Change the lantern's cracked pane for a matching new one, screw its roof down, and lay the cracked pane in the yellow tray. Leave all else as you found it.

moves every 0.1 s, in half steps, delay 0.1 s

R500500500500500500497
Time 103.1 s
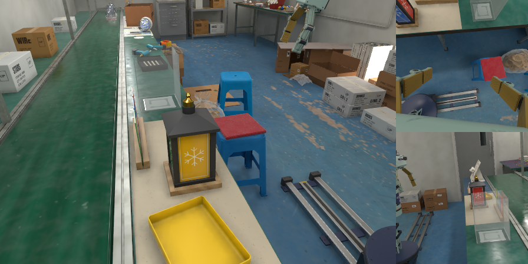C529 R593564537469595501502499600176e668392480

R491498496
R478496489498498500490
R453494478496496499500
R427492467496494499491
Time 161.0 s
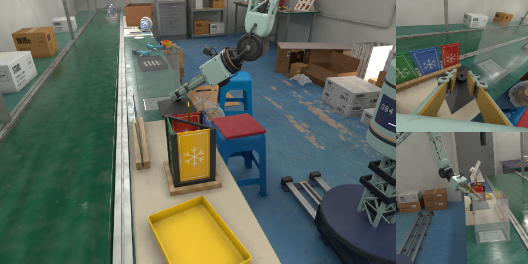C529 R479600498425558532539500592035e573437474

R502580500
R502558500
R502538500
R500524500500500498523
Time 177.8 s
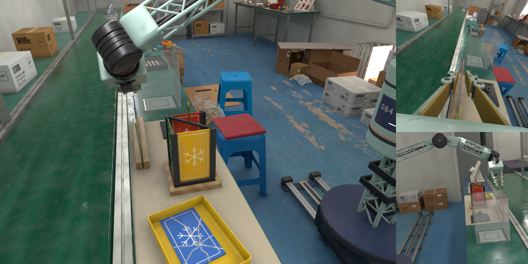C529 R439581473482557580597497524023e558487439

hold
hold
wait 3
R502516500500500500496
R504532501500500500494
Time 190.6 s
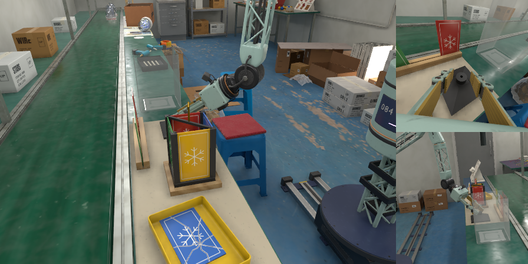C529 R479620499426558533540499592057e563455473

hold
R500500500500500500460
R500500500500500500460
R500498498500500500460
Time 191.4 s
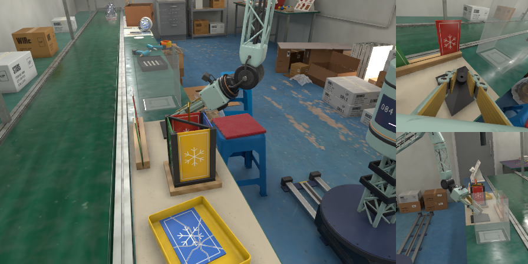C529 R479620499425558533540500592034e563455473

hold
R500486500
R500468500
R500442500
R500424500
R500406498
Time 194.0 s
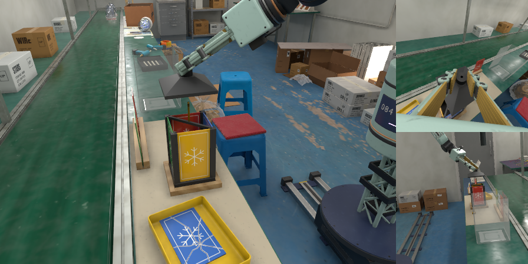C529 R493550428426558533540499592034e616405435

R502524478
R499518496
R500506500
hold
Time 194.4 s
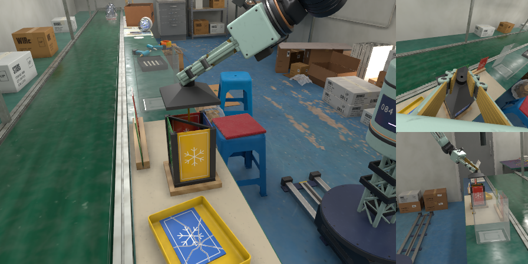C529 R494553421425557533540499592034e615408430

hold
R500510502500502498500
R500520502
R498532500
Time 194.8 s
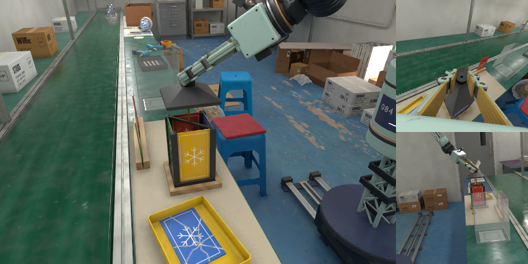C529 R494554421425558533540499592034e615408430

R498538500500500500500
R500542500
R500546500
R502544500
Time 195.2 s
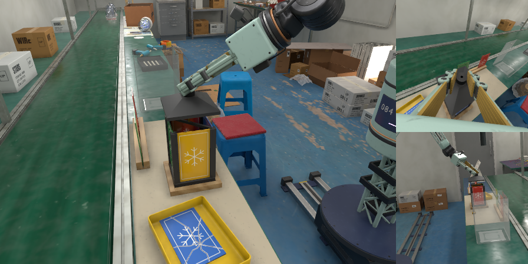C529 R493562421426558533540499592034e611413428

R500542500
R502534502
R500528502
R500518502
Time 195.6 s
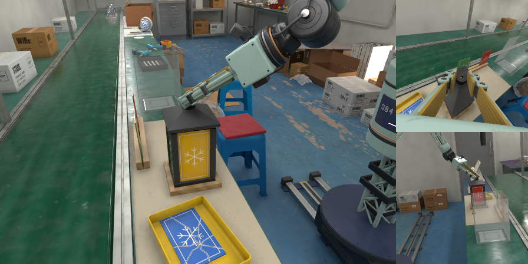C529 R494570421426558533540499592034e606419425

R500514500
hold
hold
hold
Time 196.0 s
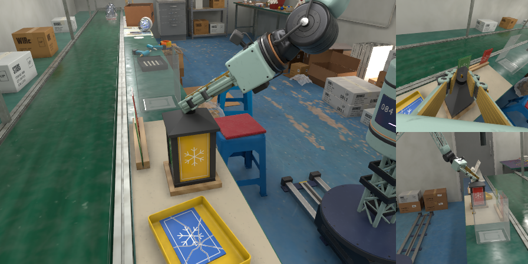C529 R494573421425558533540500592034e605420424

R500504502500500498521
hold
R500504502
hold
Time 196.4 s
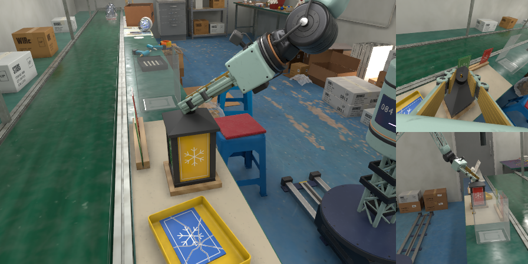C529 R494573421426559533540499592046e605420424

hold
hold
R502492498
R505476497
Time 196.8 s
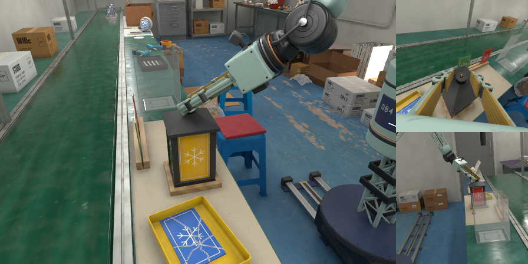C529 R494573421426559533540499592056e604420424

R510450500498502498500
R515426505497502495500
R512430529494502489500
R506462562490506478500
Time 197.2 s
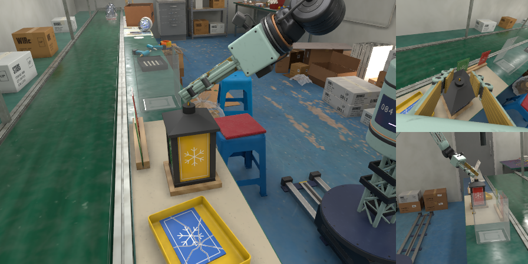C529 R496562422427560532540500592056e610413427

R497494587486508469500
R494506589484506466500
R495508583484506468500
R495510575485506472500
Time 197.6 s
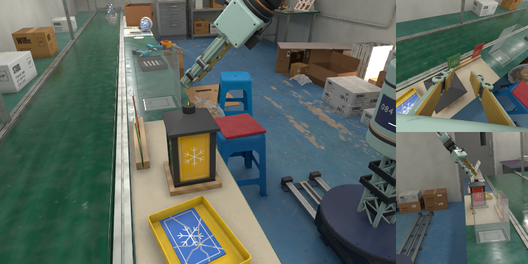C529 R496560439443577529544499590056e613404443

R496510569487506475500
R497514565489502475500
R496526560489500473500
R496538558489498473500
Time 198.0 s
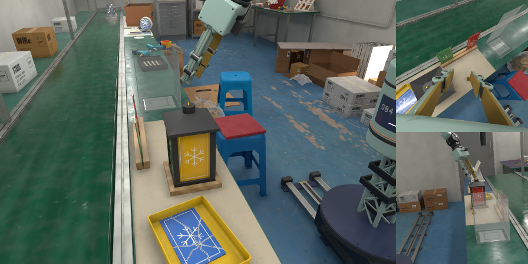C529 R495563453459588523546498589056e609403456

R497546553487496473497
R497562546487490473500
R498576542486486471497
R496592538486482471500
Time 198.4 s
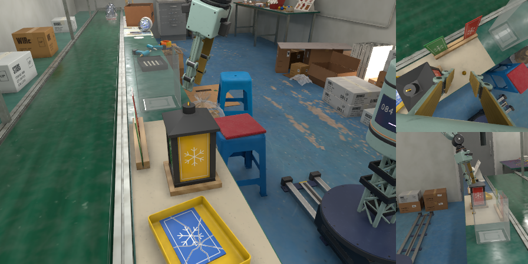C529 R495574464476596514542497591051e599409466

R498602532486480471500
R497612526487482475500
R498614520489484482500
R501606515492490488500
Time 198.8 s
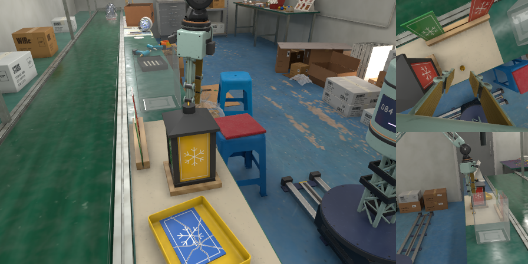C529 R494596470496600503529498596052e582425475

R500596508495494495500
R501574504
R502550502
R500524500
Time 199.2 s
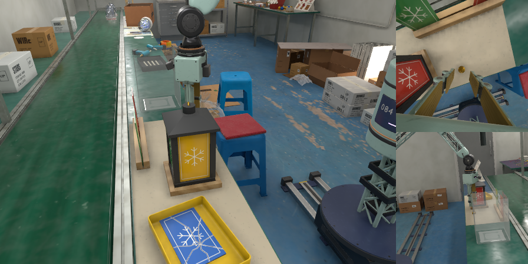C529 R494614472501600500525500597052e571440478

hold
hold
hold
hold
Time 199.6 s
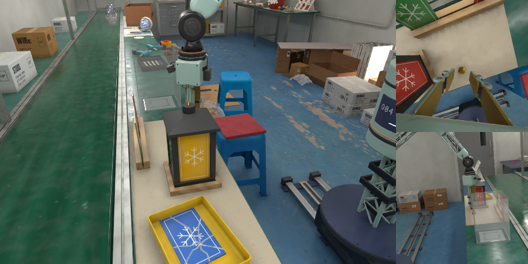C529 R494616472500600500525500597052e570441478

hold
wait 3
R500512500
R498524500500500498496
R498542500
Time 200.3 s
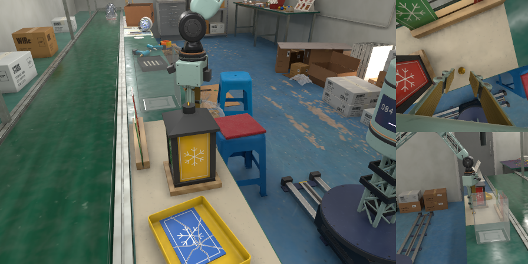C529 R494618472500600500525500597052e570442477

R498550500500500500493
R500550500
R498540500
R500526500
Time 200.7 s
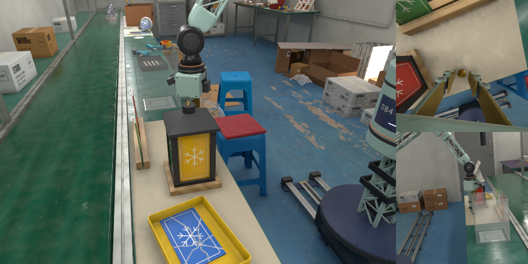C529 R494627472501600500525500597045e566449477

R500520500
hold
hold
hold
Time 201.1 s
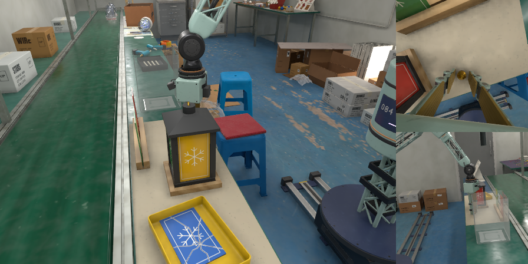C529 R494631472500600500525500597044e564452477

R500500500500500500460
R500500500500500500460
R500500500500500500460
R500500500500500500466
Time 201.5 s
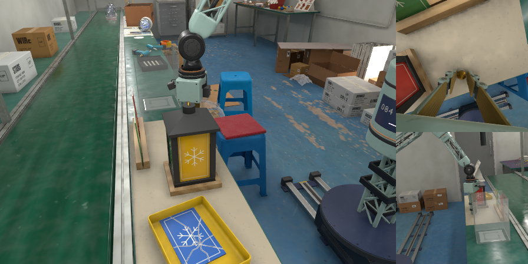C529 R494631472500600500525500597029e564452477

hold
hold
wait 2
R500484500
R500466500
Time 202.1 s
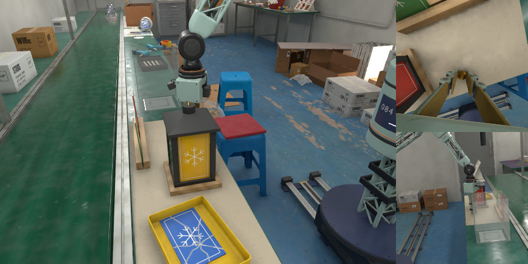C529 R494631472500600500525500597029e564452477

R500438500
R500418500
R500400498
R500392498
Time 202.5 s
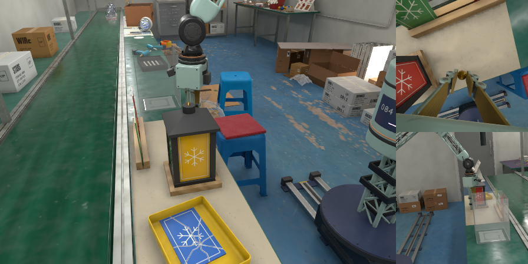C529 R494616472499600500525500597029e569443477

R501390494
R500390490500496498500
R500392482500494498500
R499392475501492496500
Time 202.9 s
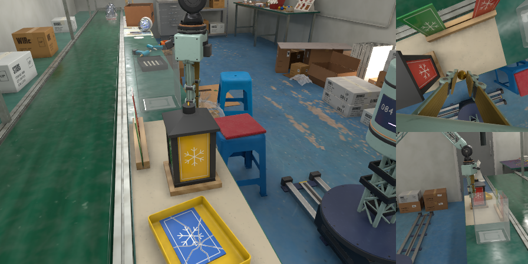C529 R494593470498600500524500597029e579429477

R499394465501490496500
R499398457500486498500
R497404446500484498500
R498406440500484498500
